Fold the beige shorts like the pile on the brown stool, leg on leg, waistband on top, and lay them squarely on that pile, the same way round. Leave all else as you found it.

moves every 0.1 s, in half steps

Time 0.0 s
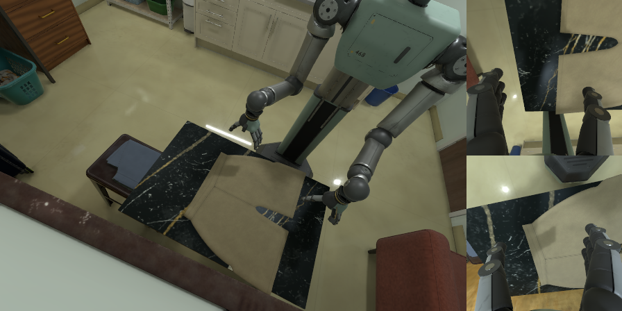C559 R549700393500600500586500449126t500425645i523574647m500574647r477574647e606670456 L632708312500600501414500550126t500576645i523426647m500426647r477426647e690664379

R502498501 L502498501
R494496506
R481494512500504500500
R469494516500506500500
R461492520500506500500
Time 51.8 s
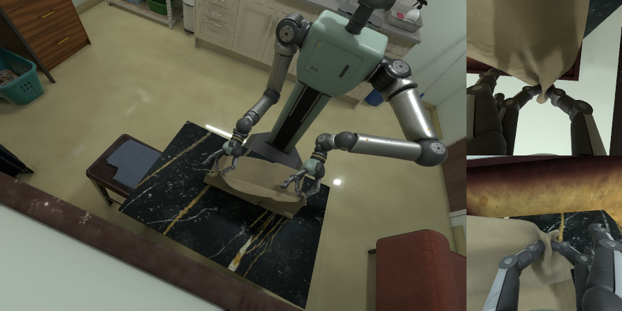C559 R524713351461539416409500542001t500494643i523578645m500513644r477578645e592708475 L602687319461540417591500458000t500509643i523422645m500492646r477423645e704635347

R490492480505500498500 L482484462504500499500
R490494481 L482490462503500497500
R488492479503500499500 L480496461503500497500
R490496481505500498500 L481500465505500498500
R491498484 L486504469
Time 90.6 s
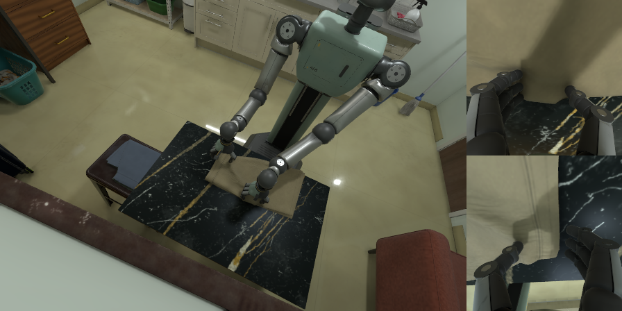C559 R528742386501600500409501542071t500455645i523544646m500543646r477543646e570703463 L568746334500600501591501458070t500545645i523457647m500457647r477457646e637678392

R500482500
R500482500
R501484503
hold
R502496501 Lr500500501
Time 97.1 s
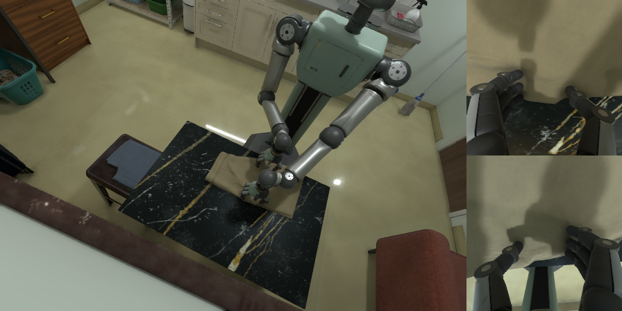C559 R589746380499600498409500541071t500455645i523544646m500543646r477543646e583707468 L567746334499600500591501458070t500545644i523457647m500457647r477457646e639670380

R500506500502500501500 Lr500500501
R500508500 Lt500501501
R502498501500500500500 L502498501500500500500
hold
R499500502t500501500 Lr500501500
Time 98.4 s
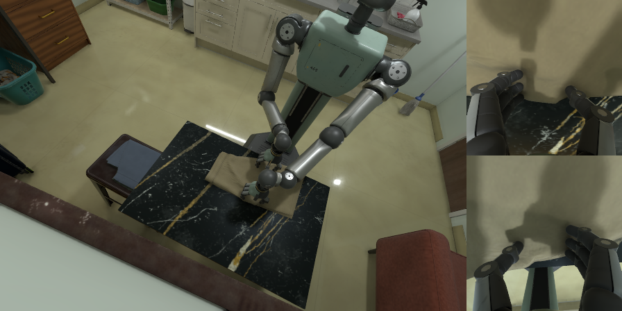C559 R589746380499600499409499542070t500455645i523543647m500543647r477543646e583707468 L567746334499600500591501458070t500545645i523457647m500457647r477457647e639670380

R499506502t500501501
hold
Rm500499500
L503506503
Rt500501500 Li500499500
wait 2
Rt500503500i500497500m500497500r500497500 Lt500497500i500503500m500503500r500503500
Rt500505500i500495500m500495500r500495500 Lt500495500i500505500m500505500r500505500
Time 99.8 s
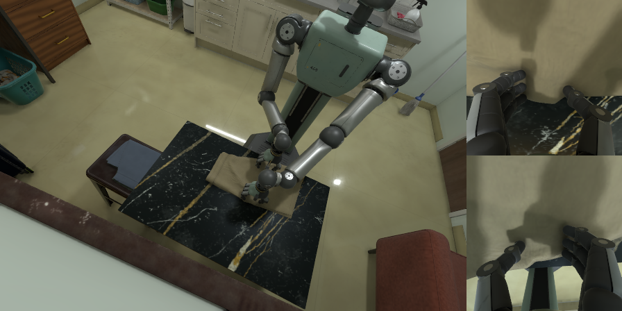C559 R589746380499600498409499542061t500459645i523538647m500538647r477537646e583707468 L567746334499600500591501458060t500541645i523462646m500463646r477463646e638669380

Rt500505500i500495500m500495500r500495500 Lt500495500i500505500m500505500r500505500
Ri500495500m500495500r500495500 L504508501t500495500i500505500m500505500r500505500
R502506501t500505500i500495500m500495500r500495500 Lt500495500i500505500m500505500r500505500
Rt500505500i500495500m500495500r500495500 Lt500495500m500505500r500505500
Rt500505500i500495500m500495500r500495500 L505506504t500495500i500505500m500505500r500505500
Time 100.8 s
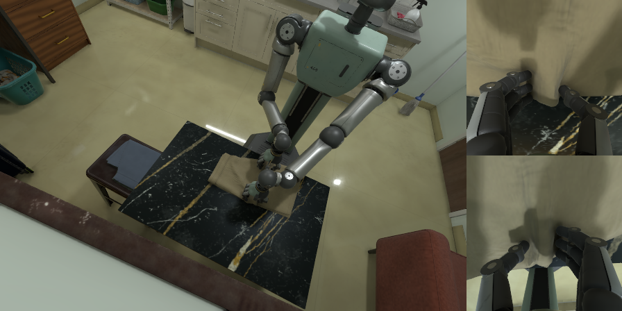C559 R589746380499600498409500542044t500465646i523528647m500527646r477526647e583707468 L567746334499600500591501458043t500534645i523471646m500473646r477474647e638670380

Rt500506500i500494500m500495500r500495500 Li500504500m500505500r500505500
Rt500505500i500494500m500496500r500495500 Lt500494500i500504500m500505500r500505500
Rt500505500i500494500m500496500r500495500 Lt500494500i500504501m500505500r500505500
Rt500506500i500494500m500496500r500495500 Lt500494500i500504501m500505500r500505500
Ri500494500m500496501r500495500 Lt500494500i500504500m500505500r500505500
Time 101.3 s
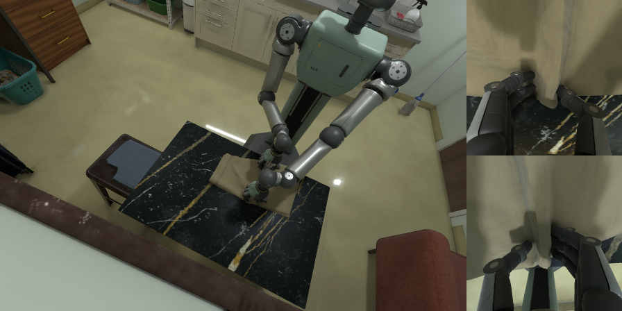C559 R589746380499600498409500542031t500471645i523520647m500520646r477519647e583707468 L567746334499600500591501458031t500528645i523477647m500479647r477480647e638669380

Rt500506500i500494500m500496501r500495500 Lt500494500i500505500m500505500r500506500
R501506503t500506500i500494500m500496500r500495500 Lt500494500i500505500m500505500r500506500
Rt500506500i500494500m500495500r500495500 Lt500494500i500505500m500505500r500506500
Rt500506500i500494500m500495500r500495500 Lt500494500i500505500m500505500r500506500
Rt500506499i500493499m500495500r500495500 Lt500494499i500505500m500505500r500506499
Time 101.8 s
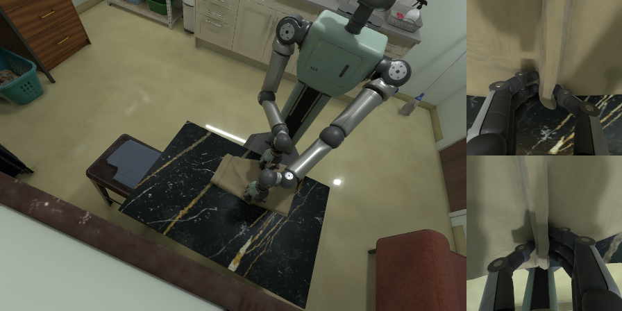C559 R589746380499600498409500542019t500477645i523513647m500514647r477513647e584707468 L567746334499600500591501458019t500521645i523483647m500485647r477487647e638669380

Rt500506499i500493499m500495500r500495500 L503506503t500494499i500505500m500505500r500507499
Rt500506500i500494500m500495500r500494500 Lt500494500i500505500m500506500r500506500
Ri500494500m500495500r500494500 Lt500499500i500505500m500506500r500506500
Rt500501500i500494500m500495500r500494500 Li500505500m500507500r500506500
R501506503i500493499m500494500r500493499 L504508501i500506500m500507499r500507499
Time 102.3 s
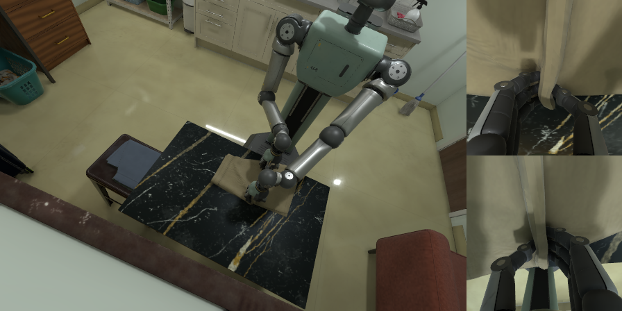C559 R589746380499600498409500542011t500480646i523507648m500509647r477508648e583707468 L567746334499600500591501458013t500520646i523488647m500489648r477494648e638669380

Ri500493499m500493499r500492499 Li500506500m500503499
Rm500493499 Li500507499r500505499
Rt500507498i500496498m500496498r500496498 L506506502i500507499
R504506501t500520492i500490495m500491495r500491495 Li500507499
Rt500530486i500485492m500485492r500486492 Li500507499
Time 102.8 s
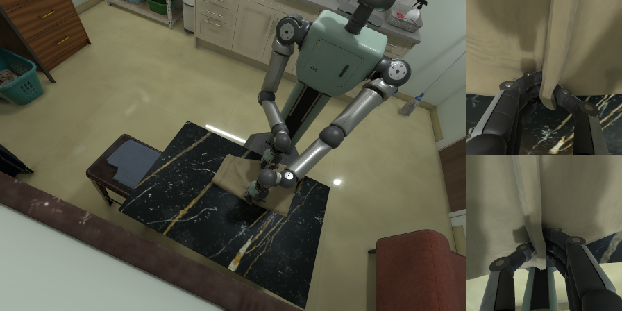C559 R588746380499600498409500542007t500480645i523502647m500505647r477502647e583707468 L567746334499600500591501458013t500521646i523493648m500491647r477497648e638669380

Rt500532483i500484491m500483491r500484491 Lt500493498i500504498m500504499r500505498
Rr500485492 Lt500481493i500509495m500510496r500511495
Lt500471486i500515492m500515493r500516491
Lt500469484i500516492m500517492r500518491
R501506503t500529485 L504506501r500516491
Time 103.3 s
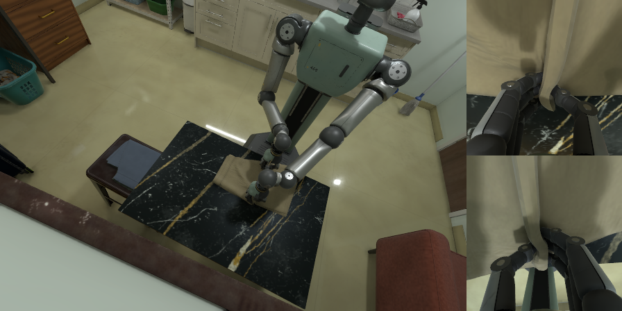C559 R589746380499600498409500542005t500483644i523501646m500506647r477501646e583707468 L567746334499600500591501458007t500517644i523498646m500493646r477500646e638670380

hold
hold
hold
R501508503
hold
R501506503
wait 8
R501508503
hold
R501506503
hold
hold
hold
hold
hold
hold
hold
R501508503
hold
R501506503
hold
hold
hold
R501504503 L502504501
R501492503e502486501 L502492501e499482497
R501476503e502468501 L504474501e499466497
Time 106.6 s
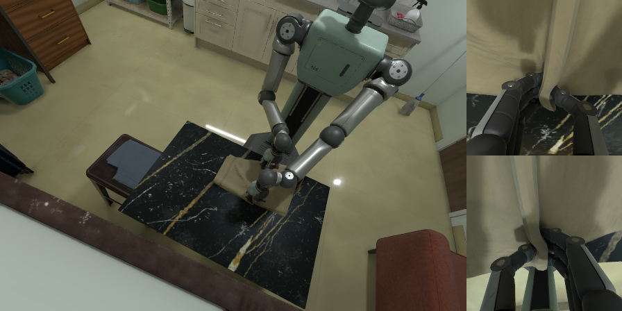C559 R588745379499600498409500542005t500483644i523500646m500506647r477501646e583706468 L567745334499600500591501458006t500516644i523498645m500493646r477501646e638669380

R503460503e503458499 L504458501e501456498
R505446504e501456496 L502446501e499454497
R503448503e499458496 L501446503e499454497
R503458503e501458498 L501454503e497454497
R501460504e503458499 L502456501e497452497
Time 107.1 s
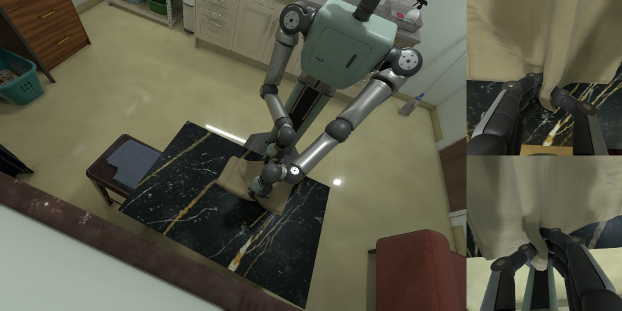C559 R589732379499600498409499542006t500483644i523500646m500506647r477500646e583694468 L568732334499600500591501458006t500516644i523499645m500493647r477502645e639658380

R501458503e503458499 L502456501e497452497
R503460503e503458499 L500458500e497452497
R503468503e504458499 L502466501e497450497
Re504474499 L502480501e497464497
hold
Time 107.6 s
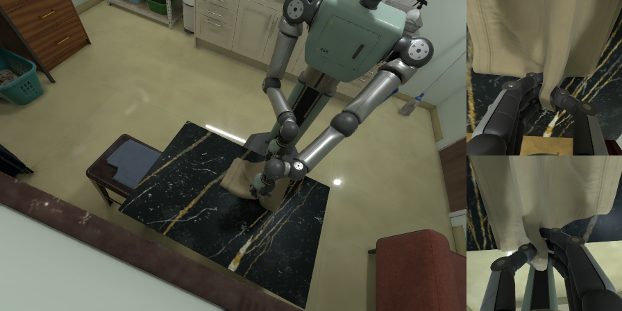C559 R588725379499600499409499542006t500483644i523500646m500506647r477500646e584684468 L568725334499600500591501458006t500516644i523499645m500493647r477502645e639647380

R503500503
hold
hold
hold
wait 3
R503492503 L502490501
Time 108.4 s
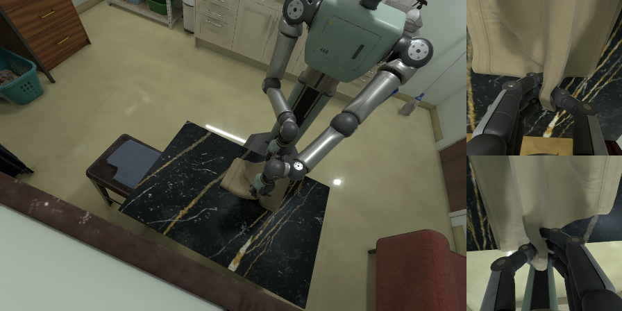C559 R589724379499600499409499542006t500483644i523500646m500506647r477500646e584684468 L568725334499600500591501458006t500516644i523499645m500493647r477502645e639648380

R503480503e501482496 L502478501e497476497
R503468503e503466499 L500464500e495458496
R503456503e501458496 L500452500e495450496
R502448505e499458496 L501444503e497454497
R501448504e499458496 L502444501e497452497
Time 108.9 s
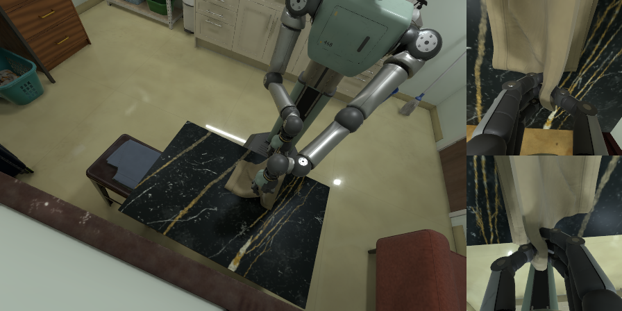C559 R589714379499600498409500542006t500483644i523500646m500506647r477500646e583676468 L568714334499600500591501458006t500516644i523499645m500493647r477502645e639640380

R501454503e501458496 L502450501e497450497
R503458503e503458497 L502456501e497450497
R503460503e503458497 L502456501e497452497
R503454503e501458496 L502452501e497450497
R503456503e501458496 L502454501e495450496
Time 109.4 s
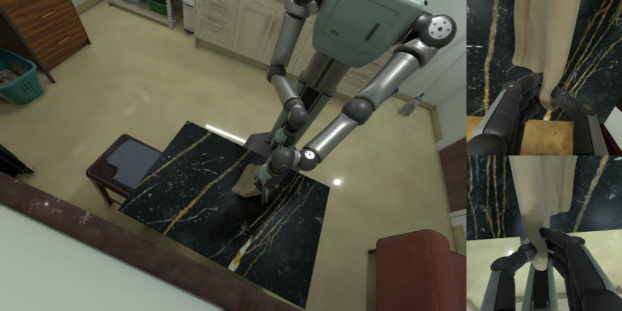C559 R589702379499600498409500542006t500483644i523500646m500506647r477500646e583665468 L568703334499600500591501458006t500516644i523499645m500493647r477502645e639628380

R503458503e501458496 L502456501e495450496
R502458505e503458497 L500454500e497450497
R501456504e503458497 L500452500e497452497
R503462503e503458497 L501458503e497450497
R503472503e504460499 L501468503e496450494
